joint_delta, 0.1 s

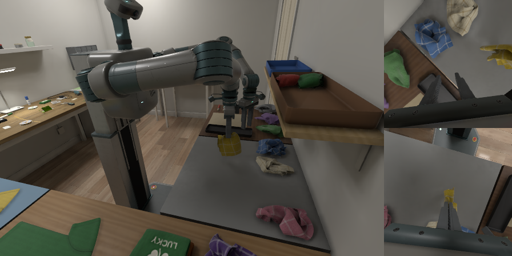R joints 101 8 -113 104 -84 67 -94, 521 45 912, 1 0 -100, -11 99 0, 2. L joints 103 37 -124 102 -84 62 25, 606 234 880, 0 0 -100, -57 -82 0, 45. Torso joints 718. Camera 591 -769 1377, -27 85 -46, 96 28 -5

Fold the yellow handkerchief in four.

R495511501505496490501498
